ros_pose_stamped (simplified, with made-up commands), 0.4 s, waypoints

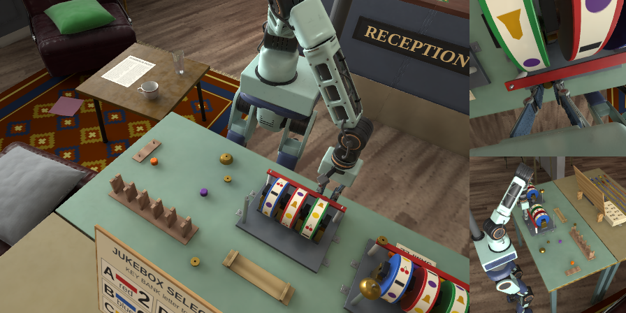R 328 315 56, -1 1 -100, -7 -100 -1, 23. Base. Camera 941 279 855, -59 -27 -76, -46 88 5
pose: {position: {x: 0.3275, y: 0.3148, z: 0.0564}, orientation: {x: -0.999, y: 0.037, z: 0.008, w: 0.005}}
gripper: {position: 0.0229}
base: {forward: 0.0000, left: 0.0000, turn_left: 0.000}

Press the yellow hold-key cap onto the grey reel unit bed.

pose: {position: {x: 0.3288, y: 0.3147, z: 0.0507}, orientation: {x: -0.999, y: 0.037, z: 0.008, w: 0.005}}
gripper: {position: 0.0011}
base: {forward: 0.0001, left: 0.0001, turn_left: 0.000}
